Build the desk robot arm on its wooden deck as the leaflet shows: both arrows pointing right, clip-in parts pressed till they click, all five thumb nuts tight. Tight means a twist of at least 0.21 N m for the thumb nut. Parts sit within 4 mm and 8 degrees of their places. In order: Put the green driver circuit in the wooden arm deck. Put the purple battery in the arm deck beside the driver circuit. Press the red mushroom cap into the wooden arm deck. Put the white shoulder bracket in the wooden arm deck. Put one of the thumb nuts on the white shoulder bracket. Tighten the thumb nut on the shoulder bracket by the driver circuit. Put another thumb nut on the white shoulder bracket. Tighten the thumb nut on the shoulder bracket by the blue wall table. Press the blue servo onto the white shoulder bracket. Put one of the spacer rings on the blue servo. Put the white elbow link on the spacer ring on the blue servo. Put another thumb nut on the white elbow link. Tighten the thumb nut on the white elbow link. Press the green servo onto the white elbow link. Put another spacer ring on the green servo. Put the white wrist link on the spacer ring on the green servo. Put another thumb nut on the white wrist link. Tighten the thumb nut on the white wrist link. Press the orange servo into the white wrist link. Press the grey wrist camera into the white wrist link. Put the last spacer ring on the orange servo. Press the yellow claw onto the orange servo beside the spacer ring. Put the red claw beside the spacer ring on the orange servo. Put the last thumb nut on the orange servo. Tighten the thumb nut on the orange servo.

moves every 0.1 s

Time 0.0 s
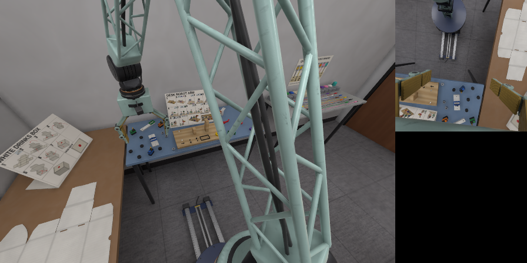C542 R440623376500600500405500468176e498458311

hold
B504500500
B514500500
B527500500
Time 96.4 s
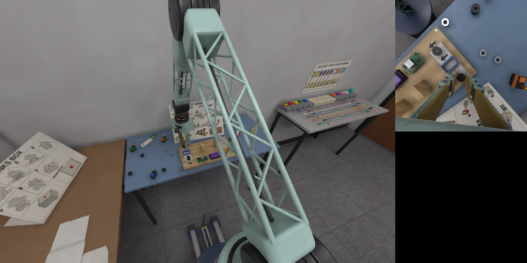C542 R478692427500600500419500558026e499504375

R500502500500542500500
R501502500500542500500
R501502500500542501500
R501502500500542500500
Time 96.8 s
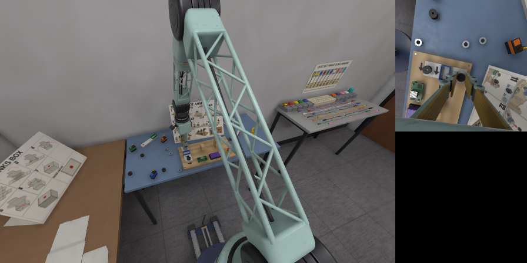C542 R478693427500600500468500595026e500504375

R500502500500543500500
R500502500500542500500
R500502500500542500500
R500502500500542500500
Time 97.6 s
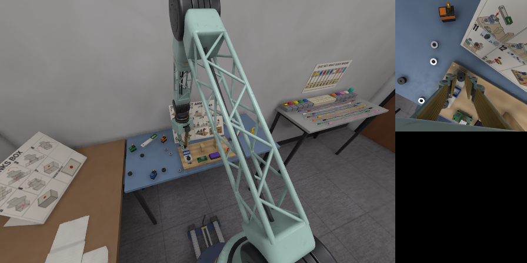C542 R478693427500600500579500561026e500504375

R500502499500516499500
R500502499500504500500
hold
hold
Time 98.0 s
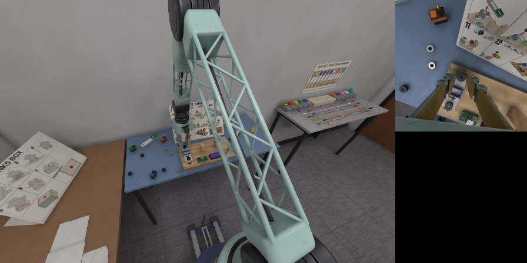C542 R478693427500600500584500555036e499505375

hold
R500500500500483500500
R500499500500466500500
R500499500500460500500
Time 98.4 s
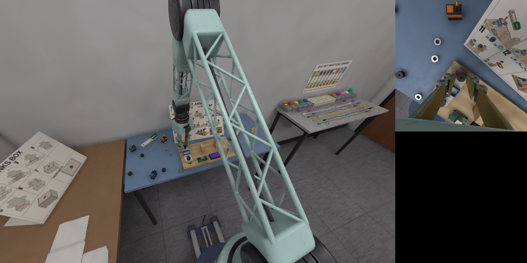C542 R478693427500600500562500579036e500504375

R500499500500460500500
R500500501500460500500
R500500501500460500500
R500500500500460500500
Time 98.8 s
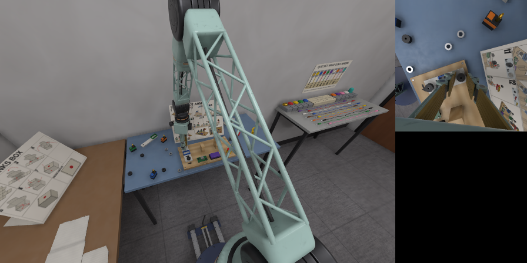C542 R478693427500600500507500600036e500504375

R500500500500460500500
R500500500500460500500
R500500500500460500500
R500500500500460500500
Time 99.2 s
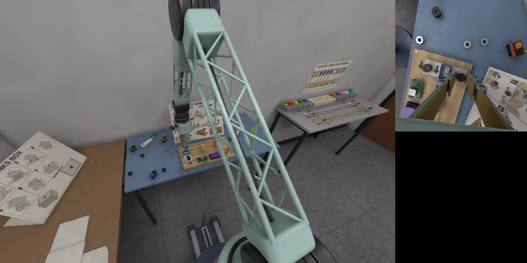C542 R478693427500600500449500586036e500504375

R500500500500460500500
R500500500500460500500
R501500500500460500500
R501500500500460500500
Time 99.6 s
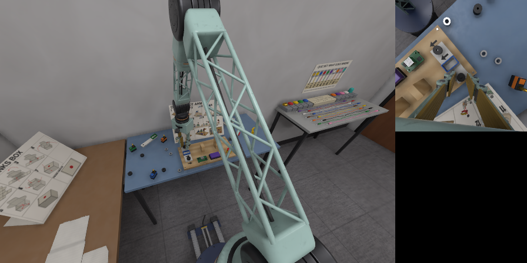C542 R478693427500600500409500542036e500504375

R500500500500460500500
R499500500500460500500
R500500500500460500500
R500500500500460500500
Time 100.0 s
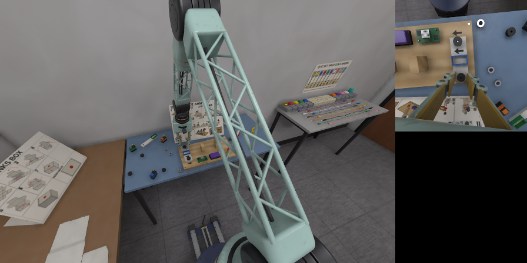C542 R478693427500600500401500483036e500504375

R500500500500460500500
R500500500500460499500
R500500500500460499500
R500500500500460500500
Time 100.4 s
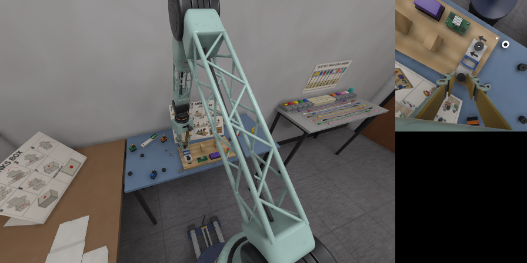C542 R478693427500600500428500430036e500504375

R500500500500459500500
R500500500500460500500
R500500500500460500500
R501500500500460500500
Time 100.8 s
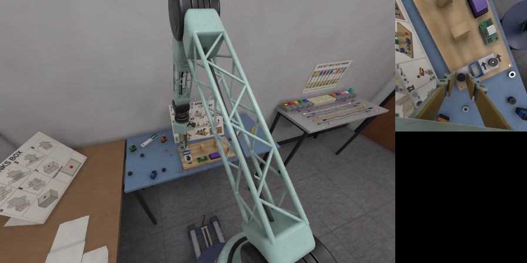C542 R478693427500600500481500402036e500504375

R500500500500460500500
R500500500500460500500
R500500500500460500500
R500500500500460500500
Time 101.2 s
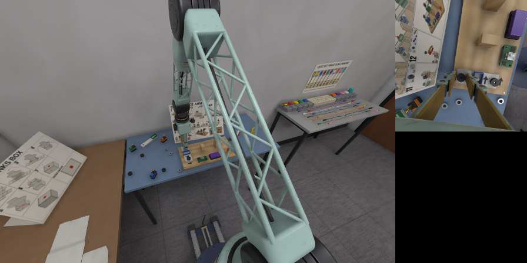C542 R478693427500600500540500408036e500504375

R500500500500460500500
R500500500500460500500
R500500500500460500500
R500500500500460500500
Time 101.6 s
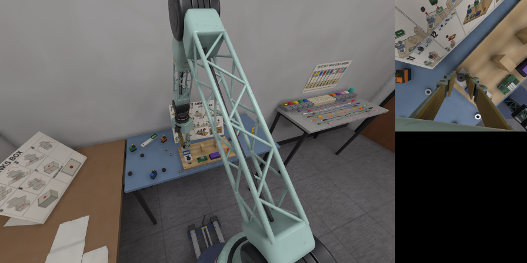C542 R478693427500600500585500447036e500504375

R500500500500460500500
R500500500500460500500
R500500500500460500500
R500500500500463500464
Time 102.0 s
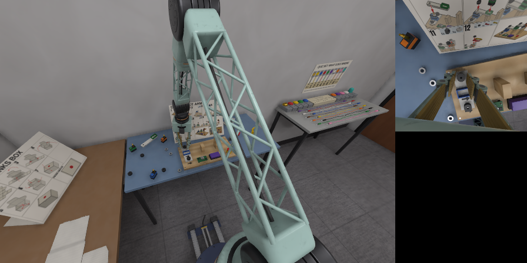C542 R478693427500600500600500504036e500504375

R500500500500477500500
R500500500500492500500
R500500500500499500500
hold
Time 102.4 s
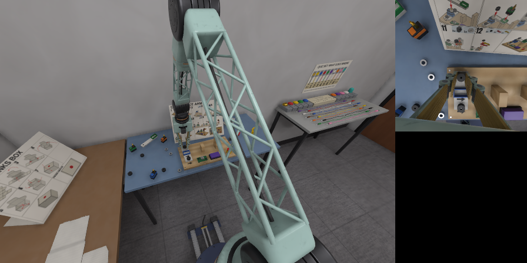C542 R478693427500600500598500519026e500504375

hold
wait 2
R500500500500517500500
R500500500500534500500
R500500500500540500500
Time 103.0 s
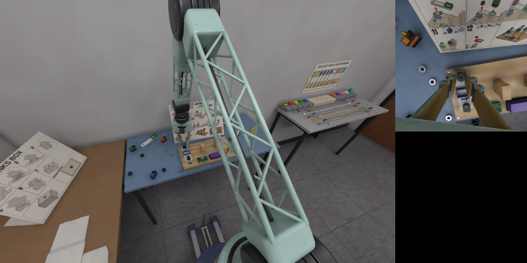C542 R478693427500600500600500494026e500504375

R500500500500540500500
R500500500500540500500
R500500500500540500500
R500500500500540500500
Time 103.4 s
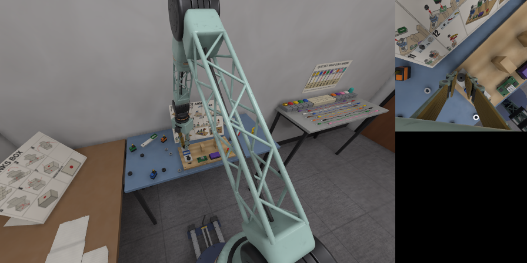C542 R478693427500600500579500438026e500504375

R500500500500540500500
R500500500500540500500
R500500500500540500500
R500500500500540500500
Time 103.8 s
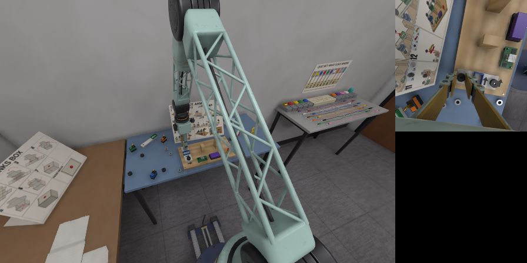C542 R478693427500600500530500405026e500504375

R500500500500540500500
R500500500500540500500
R500500500500540500500
R500500500500540500500
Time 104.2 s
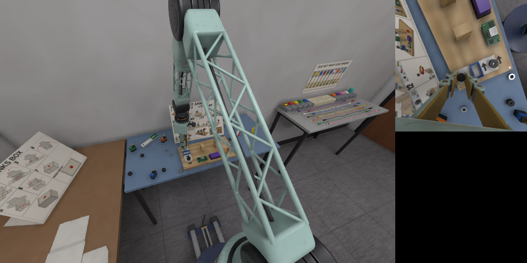C542 R478693427500600500471500404026e500504375

R500500500500540500500
R500500500500540500500
R500500500500541500500
R500500500500540500500
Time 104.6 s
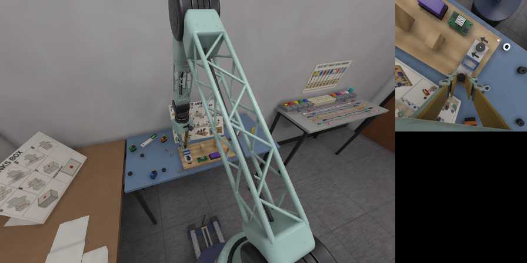C542 R478693427500600500421500438026e500504375

R500500500500540500500
R500500500500540500500
R500500500500540500500
R500500500500540500500
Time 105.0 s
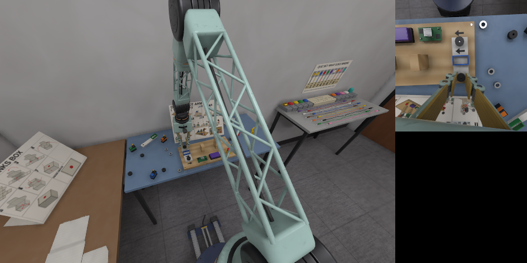C542 R478693427500600500400500493026e500504375

R500500500500540500500
R500500500500540500500
R500500500500541500500
R500500500500541500500
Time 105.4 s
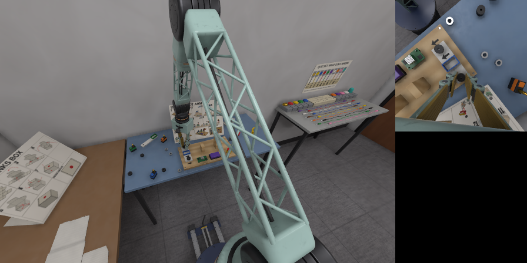C542 R478693427500600500414500551026e500504375

R500500500500540500500
R500500500500540500500
R500500500500540500500
R500500500500540500500
